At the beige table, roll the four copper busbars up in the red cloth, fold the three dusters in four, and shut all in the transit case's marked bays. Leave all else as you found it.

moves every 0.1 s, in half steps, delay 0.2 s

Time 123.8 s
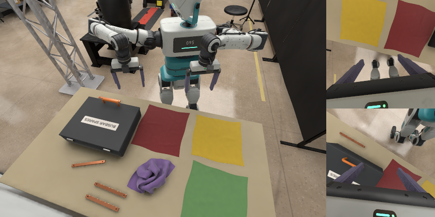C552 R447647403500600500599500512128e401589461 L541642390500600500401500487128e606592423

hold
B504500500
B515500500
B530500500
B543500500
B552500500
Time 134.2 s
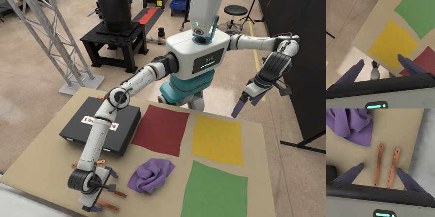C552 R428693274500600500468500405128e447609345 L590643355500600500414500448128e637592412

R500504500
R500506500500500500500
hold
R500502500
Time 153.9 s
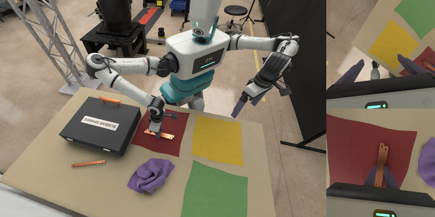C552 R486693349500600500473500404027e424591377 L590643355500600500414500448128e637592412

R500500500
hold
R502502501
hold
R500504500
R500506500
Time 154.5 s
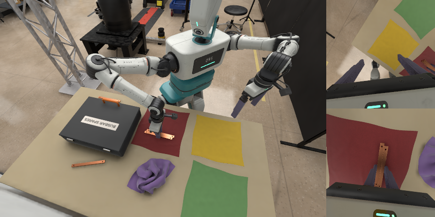C552 R486693349500600500473500404027e424592376 L590643356500600500414500448128e637592412

R500500500
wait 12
R500500500500500500510
R500500500500500500506
hold
hold
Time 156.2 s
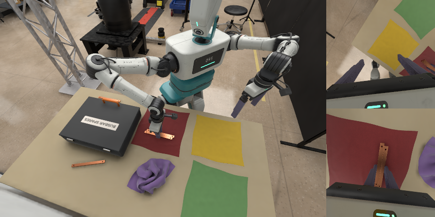C552 R486693349500600500473500404027e424592376 L591643355500600500414500448128e637592412

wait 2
R500500500500500500505
hold
R500498500
hold
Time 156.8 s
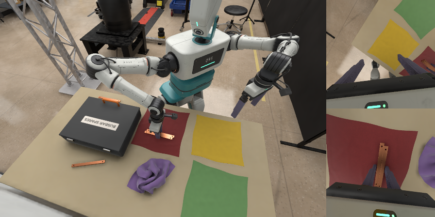C552 R486693349500600500473500404033e424592376 L590643355500600500414500448128e637592412

hold
hold
R500490500
R500480500
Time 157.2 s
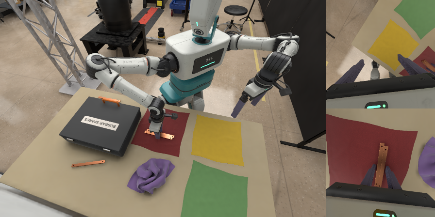C552 R486693349500600500473500404038e424592376 L590643355500600500414500448128e637592412

R498466499
R493452496500498500500
R477438487500496500500
R459432478500496500500
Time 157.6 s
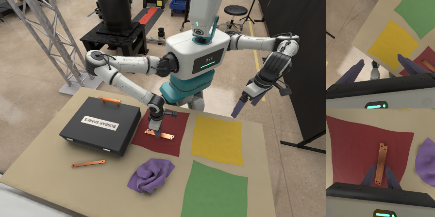C552 R486687349500600500473500404038e424589379 L590643355500600500414500448128e637592412

R439434472502494501500
R424442467502492501500
R420458465500492500500
R420472465500492500500
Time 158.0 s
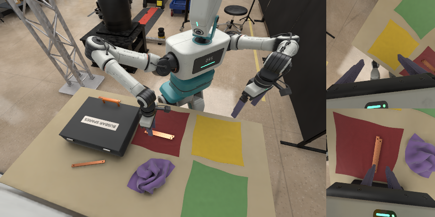C552 R475673344500600500477500403038e424581391 L591643356500600500414500448128e637592412

R418482465501490503500
R416486464501490503500
R414486463499490502500
R413488462499490502500
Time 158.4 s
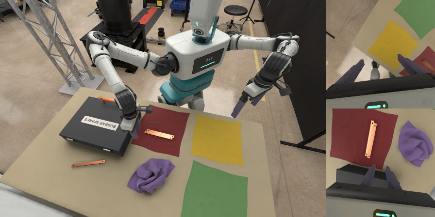C552 R457667336500600500484500401038e423580400 L590643355500600500414500448128e637592412

R410492462499490502500
R411494461499490502500
R411494461501490503500
R413498457501490503500
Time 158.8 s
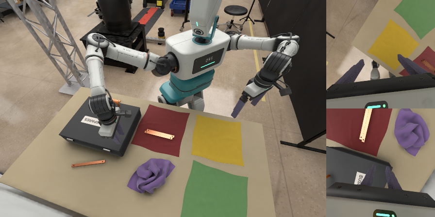C552 R437664328501600500491500400038e421583401 L591643355500600500414500448128e637592412

R410502455499488502500
R406506453499486502500
R406510450499486502500
R410516451499486502500
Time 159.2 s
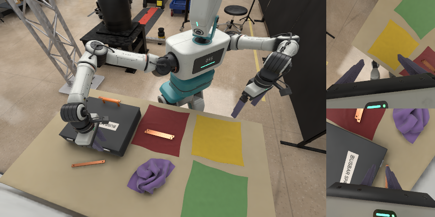C552 R417664319501600500500500400038e420587394 L591643355500600500414500448128e637592412

R425524458499488502500
R441534466499490504500
R459560478499492504500
R475582486499494502500
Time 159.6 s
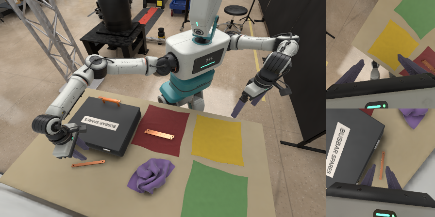C552 R399668310501600500510500400038e420597382 L590643355500600500414500448128e637592412

R488578492
R497560498
R500540500
R501524498499500502500
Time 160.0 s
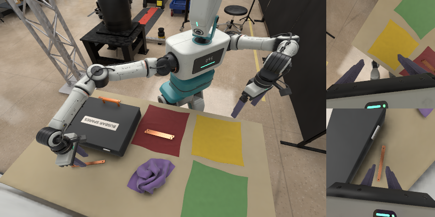C552 R394684307501600500513500401038e421604376 L590643355500600500414500448128e637592412

R501512498
hold
hold
hold
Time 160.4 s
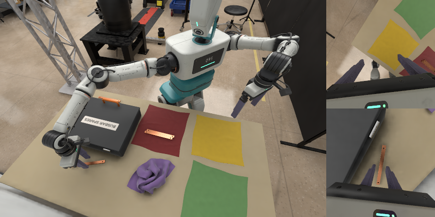C552 R394689307500600500514500401038e421605375 L590643355500600500414500448128e637592412

R500504500500500500497
R500510500500500500494
R500516500
R500520500500500500492
R500518500
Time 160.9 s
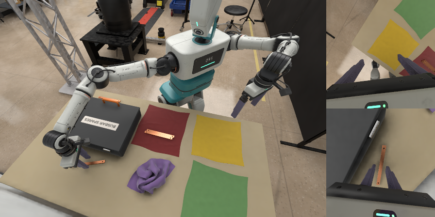C552 R394690307500600500513500401038e421606375 L590643355500600500414500448128e637592412

R500512500
hold
hold
hold
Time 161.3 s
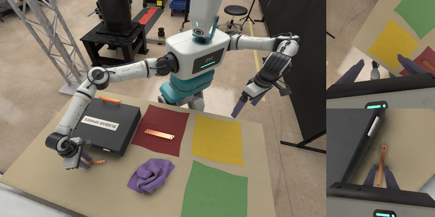C552 R394693307500600500513500401030e421607375 L590643355500600500414500448128e637592412

R500500500500500500486
hold
hold
hold
hold
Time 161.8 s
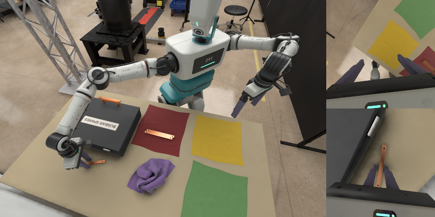C552 R394693307500600500513500401018e421607375 L590643355500600500414500448128e637592412

hold
R501500498500500500484
hold
R500500500
hold
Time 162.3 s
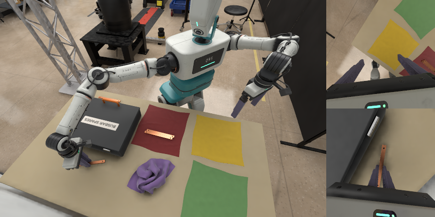C552 R394693307500600500513500401013e421607375 L590643355500600500414500448128e637592412

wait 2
R500492500
R500482500
R498466499
R498450499
R499432502
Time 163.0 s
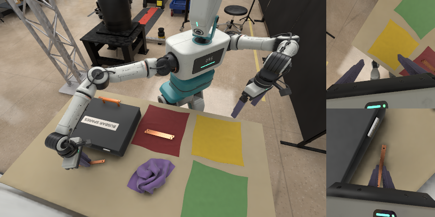C552 R394692307500600500513500401013e421606375 L590643355500600500414500448128e637592412

R499420504
R498414513500502500500e495480518
R499418521500504500500
R497436534500506500500
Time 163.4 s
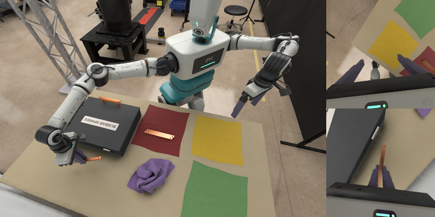C552 R394678307500600500513500401013e421602377 L590643355500600500414500448128e637592412

R497456548500508500500
R497468567501512498500
R495474585501514498500
R496480593501514498500
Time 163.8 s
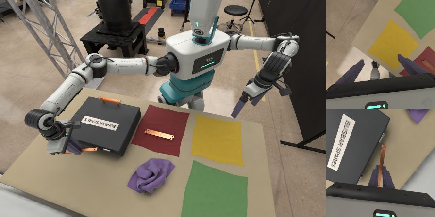C552 R393663315499600499509500400013e420595386 L590643355500600500414500448128e637592412

R498482594501514498500
R499484590501514498500
R499486585501514498500
R498486583503512499500
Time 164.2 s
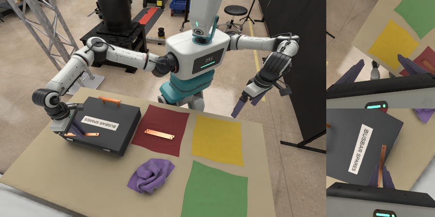C552 R393659334500600499498499400013e419587405 L590643355500600500414500448128e637592412

R497488582502510501500
R499492571500510500500
R500494558501508498500e507510552
R502494549501506498500e485562552
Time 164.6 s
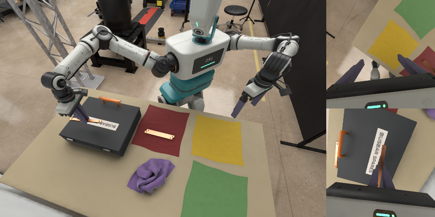C552 R392656353499600500489500401013e422583422 L590643355500600500415500448128e637592412

R500494548501506498500e472614553
R498496551500506500500e473632537
R498498539502506501500e486600522
R498500525e492562505
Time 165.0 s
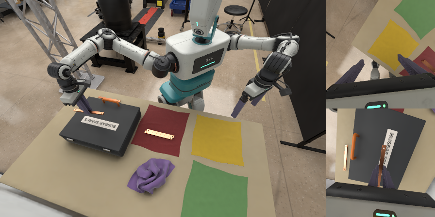C552 R393655365500600499483499401013e420595435 L590643355500600500414500448128e637592412

R501500513503502499500e497528501
R501498503e498512499
Re498502496
hold
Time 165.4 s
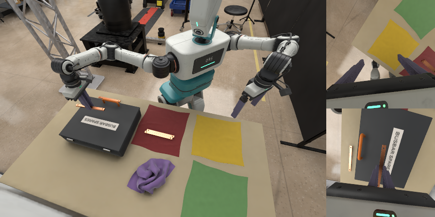C552 R392655371500600500480500402013e418611438 L591643355500600500415500448128e637592412

hold
R501498498 L502500501
R502498497 B500500499
L502500501 B500500497
R502500497500498500500 L502500501 B500500496
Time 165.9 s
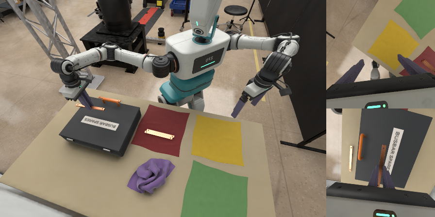C552 R392655371500600500480500402013e418612437 L591643356500600500414500448128e637592412

R503500495 L503500502500498500500 B500500495
R505498492500498500500 L505500503 B500500494
R507498490 L507500504500498500500 B500500493
R508498488500498500500 L508500505500498500500 B500500492
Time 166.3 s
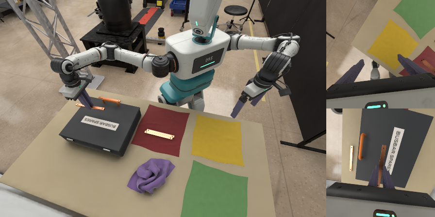C552 R392655372500600500479500402013e418611438 L590643355500600500414500449128e637592412

R507500486500496500500 L511500505500496500500 B500500490
R508500484 L513500506500496500500 B500500489
R512498482500496500500 L512500508500496500500 B500500489
R514498478500494500500 L513500509500496500500 B500500488
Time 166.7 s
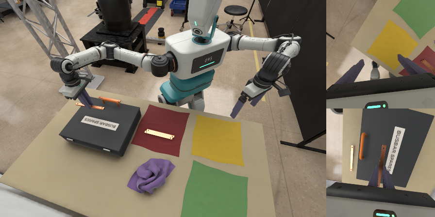C552 R391655373500600500479500402013e417611439 L589643355500600500414500449128e638592410

R514498475 L518500509500496500500 B500500486
R514500475500496500500 L518500509500496500500 B500500485
R515500474498494499500 L517500511500494500500 B500500485
R517498470498494499500 L520500513500494500500 B500500484
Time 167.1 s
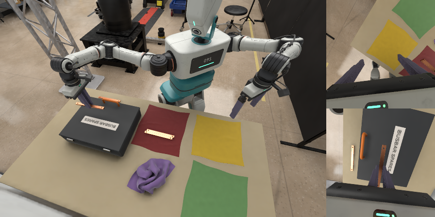C552 R391655374500600501478501403013e415610441 L589643354500600500413500450128e639592408

R518498469499494502500 L522500514500494500500 B500500483
R519498467499492502500 L523500513502492501500 B500500482
R517498466500492500500e489504469 L523500513502492501500 B500500481
R520500463500494500500 L525500514500494500500 B500500481
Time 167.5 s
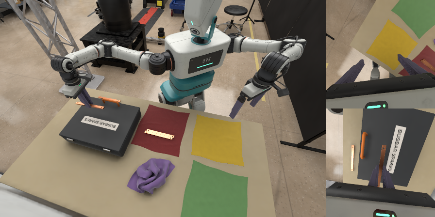C552 R391655375499600500478500403013e413610443 L588643354500600499413500450128e641593406

R521500461500494500500 L525500514501494498500 B500500480
R522498462500492500500 L526500515501492498500 B500500479
R524498460498492499500 L527500518500492500500 B500500478
R525498459498490499500 L528500519500492500500 B500500478
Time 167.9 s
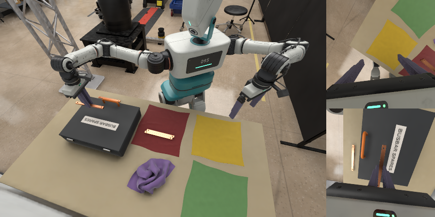C552 R390655375500600500477500403013e410610444 L588643354500600500413500451128e642593403

R524498456500490500500 L530500517500490500500 B500500478
R525500454500492500500 L530500517500490500500e523498523 B500500477
R525500454500492500500 L531500518500490500500e524494525 B500500477
R525500454500490500500 L531500518500492500500 B500500477
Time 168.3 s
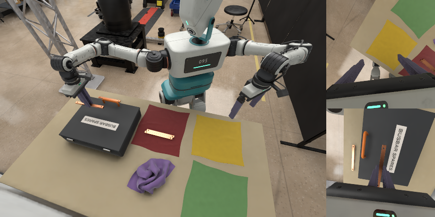C552 R390655375500600500477500403013e408609445 L588643354500600500413500450128e645594400

R526498453500490500500e488508456 L531500518502492501500 B500500476
R527498451500490500500 L531500518502490501500 B500500476
R526498453499490502500 L531500518500490500500 B500500476
R528500454500490500500 L533500519501490498500 B500500476
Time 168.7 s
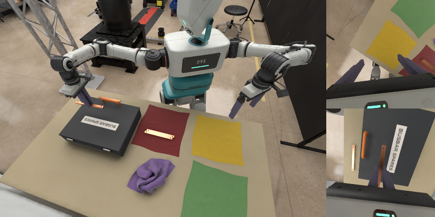C552 R390655376500600500477500403013e404609446 L588643354500600500413499451128e647594397

R527500451498490499500 L535500520501490498500 B500500475
R528500449498490499500 L533500519500490500500 B500500475
R527498451500490500500 L533500519500490500500 B500500476
R527498451500490500500 L535500520500490500500 B500500476
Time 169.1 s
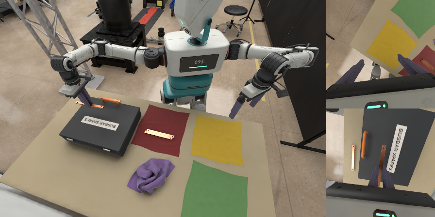C552 R390655376500600500477500403013e402610446 L588643354500600500413500451128e649595394

R528500449500490500500 L533500519500490500500 B500500476
R527500451499490502500 L533500519500490500500 B500500476
R527498451499490502500 L533500519501490498500 B500500476
R529498452498490499500 L533500519503490499500 B500500476
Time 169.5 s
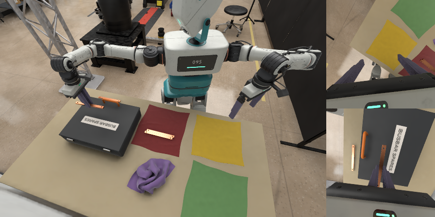C552 R390655375500600500478500403013e399611446 L588643354500600499413499450128e650596391

R527500451498490499500 L533500519502490501500 B500500477
R526500453500492500500 L532500521500490500500 B500500478
R528498454500492500500 L531500518500492500500 B500500478
R525498454500490500500 L530500517500492500500 B500500478
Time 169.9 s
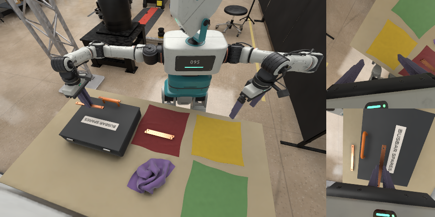C552 R390655375500600500478500402013e398613445 L588643354499600500414500450128e652598388

R524498456500490500500 L531500518500490500500 B500500479
R526498457500492500500 L531498518501490498500 B500500480
R526498457499492502500 L530500517501492498500 B500500481
R523500458500492500500 L525500516500492500500 B500500481
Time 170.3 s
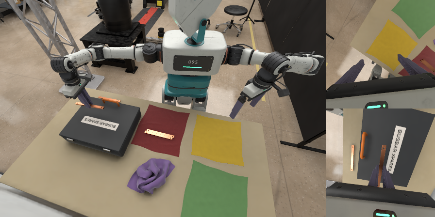C552 R391655374500600500478500402013e396616443 L589643354499600500414499449128e653600386

R524500460500492500500 L525500516500492500500 B500500482
R522500462500492500500 L525500516500492500500 B500500483
R521498464500492500500e501502465 L526500515500494500500 B500500483
R520498465500492500500e502498468 L525500514501494498500 B500500484
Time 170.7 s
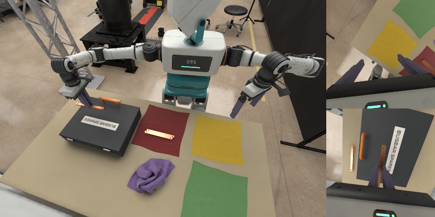C552 R391655373500600500479500402013e396618441 L589643355500600499414500449128e654601384

R519498467499494502500e503498471 L522500514503492499500 B500500485
R519500467500494500500e504500469 L520500513502494501500 B500500487
R517500470500494500500 L521500511500494500500 B500500488
R516498472500494500500 L520500510500494500500 B500500488
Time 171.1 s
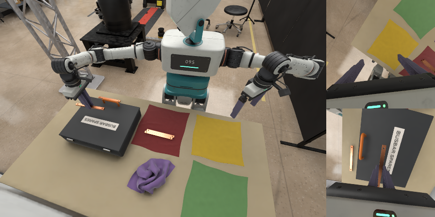C552 R392655372499600500479500402013e396618441 L590643355500600500414500448128e654603383

R514498475498494499500 L517500511500494500500 B500500489
R513500477 L515500510 B500500490
R514500478500496500500 L515500510500496500500 B500500491
R513498480500496500500 L513500509500496500500 B500500493
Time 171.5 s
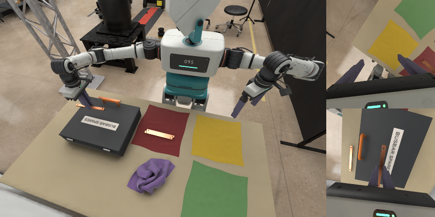C552 R392655371500600500480500402013e397619439 L590643355500600500415500448128e655605382

R511498483499496502500 L513500506500496500500 B500500494
R508500484499496502500 L511500505 B500500495
R509500487500496500500 L508500505500498500500 B500500496
R507498490 L507500504 B500500497
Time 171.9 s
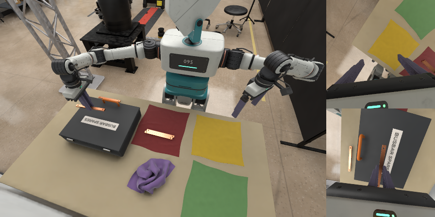C552 R393655370500600500481500402013e397619438 L591643356500600500415499447128e655606382

R504498493 L505500503501498498500
R504498493500498500500 L505500503
L503500502500498500500
R502498497
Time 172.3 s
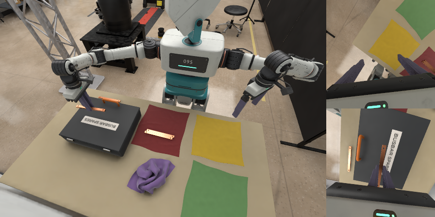C552 R394655369500600500482500402013e398619437 L592643356500600500415500447128e655606382

L502500501
R501500498
hold
hold
hold
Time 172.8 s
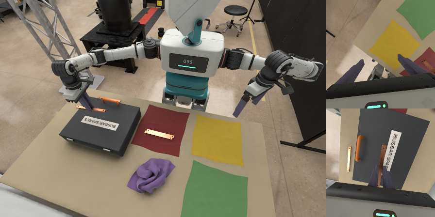C552 R394655368500600500482500402013e398619436 L593643357500600500416500446128e656607383

R499498509
R500498519
R499500535500502500500e490492537
R499500549500504500500e489490553
R497500567501504498500e493494569
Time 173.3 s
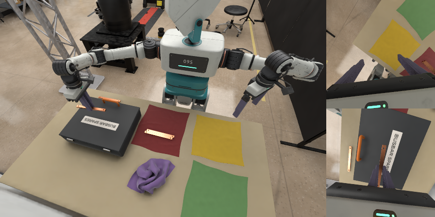C552 R394655369500600500482500402013e398619438 L593643357500600500416500446128e656607383

R498502580501504498500e495494580
R499504585501504498500
R501506587501504498500
R503506586501504498500
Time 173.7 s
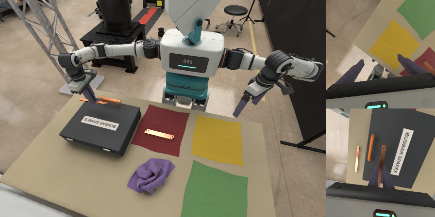C552 R394655384499600500479500402013e396617454 L593643357500600500416500446128e656607383

R505508587
R506514590500502500500
R507522591501504498500
R509530585
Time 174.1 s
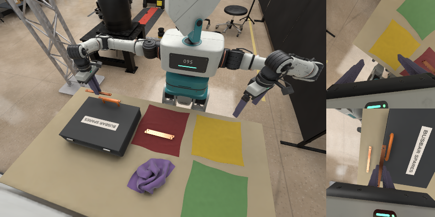C552 R394657403500600500477500403013e399615474 L593643357500600500416500446128e656607383

R509538570501502498500
R507554552
R506568535e528496542
R503578521e516500523
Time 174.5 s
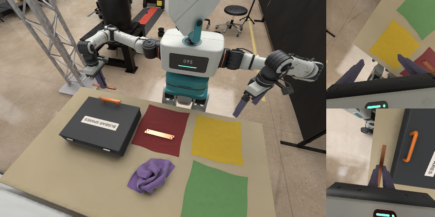C552 R396664422500600500475500403013e408611495 L593643357500600500416500446128e656607383

R502580511e508498510
R502570508e504496505
R502554504e502498504
R502536501
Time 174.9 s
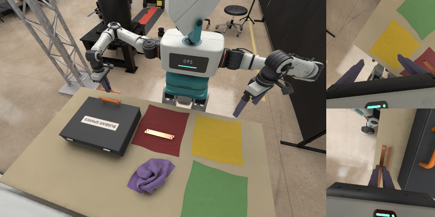C552 R397681427501600500475500403013e412610501 L593642357500600500416500446128e656606383

R500520500
R500508500
hold
hold
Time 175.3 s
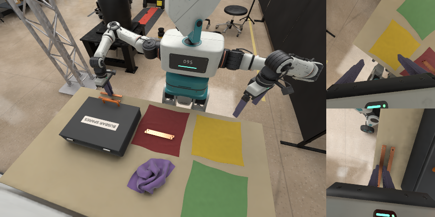C552 R398690428501600500475500403013e412610500 L593643357500600500416500446128e656607383

hold
R500500500
R500504500
R500510500
R498512499
